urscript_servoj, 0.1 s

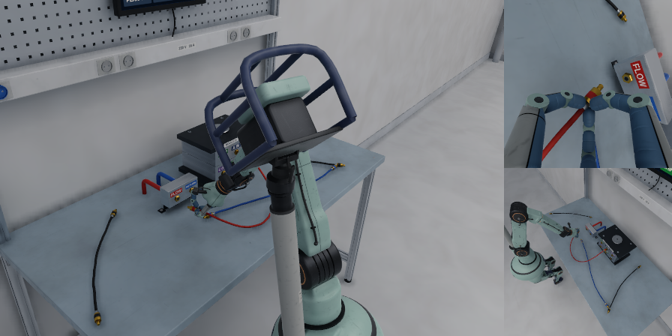R joints 25 9 126 86 29 -43, 473 -110 81, 62 18 -76, 48 -86 19, 9, tips 0 -13 133, 10 6 130, -11 8 133. Torso joints 201. Base. Camera -363 863 1009, 46 -73 -51, -83 -55 4
servoj([0.4354, 0.1515, 2.1937, 1.4967, 0.4991, -0.7486])
rq_move(239)
set_thumb([0.000, -0.013, 0.133])
set_index([0.010, 0.006, 0.130])
set_middle([-0.011, 0.008, 0.133])
set_torso([0.201])
set_base([0.000, 0.000, 0.0000])

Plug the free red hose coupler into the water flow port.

servoj([0.3802, 0.1851, 2.1553, 1.6294, 0.3803, -0.7190])
rq_move(255)
set_thumb([0.000, -0.008, 0.129])
set_index([0.007, 0.004, 0.128])
set_middle([-0.004, 0.003, 0.128])
set_base([0.000, 0.000, 0.0004])
